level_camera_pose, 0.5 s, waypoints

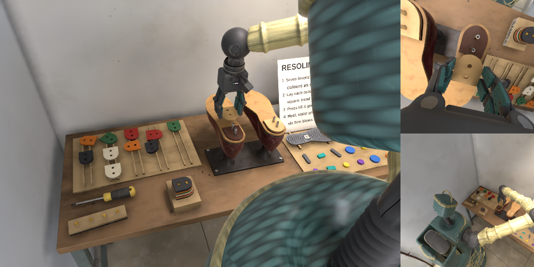R 115 594 778, 0 100 0, -96 0 -28, 58. Base. Camera 822, 2 67 74, 100 -3 0
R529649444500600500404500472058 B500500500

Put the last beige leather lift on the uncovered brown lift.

R531648435500600500404500473052
